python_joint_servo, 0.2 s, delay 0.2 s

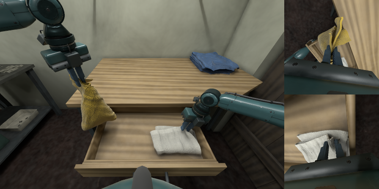R joints 73 57 -88 104 88 -71 46, 439 -221 709, 0 23 -97, 1 -97 -23, 20. L joints 126 47 -106 101 112 -94 102, 449 224 978, 8 1 -100, 77 -63 5, 8. Torso joints 240. Base. Head 0 38. Camera 116 0 1181, 79 0 -62, 0 -100 0
right.servo_j([1.282, 0.990, -1.533, 1.822, 1.530, -1.246, 0.795])
right.gripper.move(0.020)
left.servo_j([2.202, 0.827, -1.851, 1.766, 1.949, -1.643, 1.782])
left.gripper.move(0.008)
torso.move(0.240)
base.move(0.000, 0.000, 0.000)
head.move(0.002, 0.663)

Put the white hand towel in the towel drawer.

right.servo_j([1.380, 0.995, -1.550, 1.862, 1.549, -1.334, 0.839])
right.gripper.move(0.023)
left.servo_j([2.204, 0.826, -1.850, 1.765, 1.951, -1.645, 1.779])
left.gripper.move(0.005)
